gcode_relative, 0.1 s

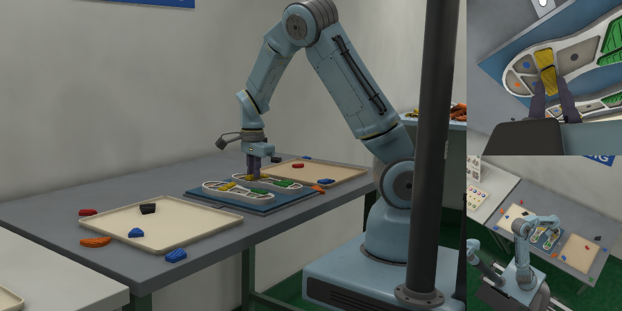R 488 2 50, 0 0 -100, -97 26 0, 19. Base. Camera -365 1087 382, 63 -75 -20, -76 -65 0

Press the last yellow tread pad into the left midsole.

G91 G1 X-0.2 Y-0.1 Z-2.2 A0.0 B0.0 C0.0 S10.8
